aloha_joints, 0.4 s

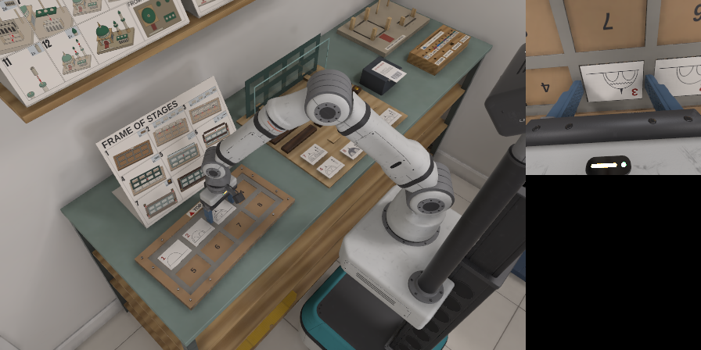R joints -36 42 98 0 39 32, 514 334 24, 0 0 -100, -8 100 0, 86. Torso joints 490. Base. Camera -80 797 1129, 42 -46 -78, -72 -69 2
[-0.635, 0.741, 1.712, -0.003, 0.685, 0.553, 0.78, 0.490, 0.000, 0.000, 0.000]

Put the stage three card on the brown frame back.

[-0.631, 0.694, 1.726, -0.003, 0.718, 0.551, 0.85, 0.490, 0.000, 0.000, 0.000]
